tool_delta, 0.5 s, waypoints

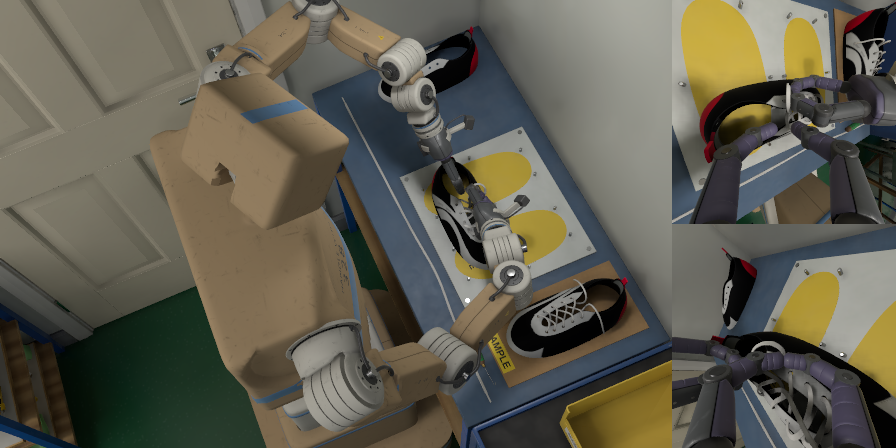R 116 1588 774, -8 58 81, 60 67 -43, 0, tips 0 -7 130, 0 6 131. L 64 1555 788, 35 84 -42, 22 -51 -83, 15, tips 0 16 146, 0 -15 146. Base. Camera 1660, -11 90 41, 99 12 0

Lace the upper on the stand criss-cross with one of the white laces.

R501499506501500500500t500505497i500492495 L500500500500500500501t500501500i500500500 B500500500
